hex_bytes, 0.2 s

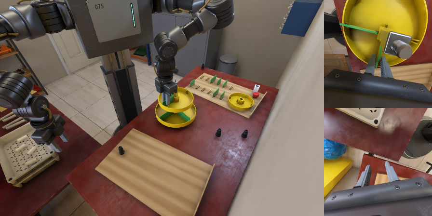R -438 539 388, 0 100 0, 11 0 99, 40. L -4 530 627, -1 100 0, 62 1 -78, 16. Base. Camera 679, -3 68 74, 100 5 0

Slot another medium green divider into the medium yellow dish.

800800800800800800A32800800800800800800DB5800800800
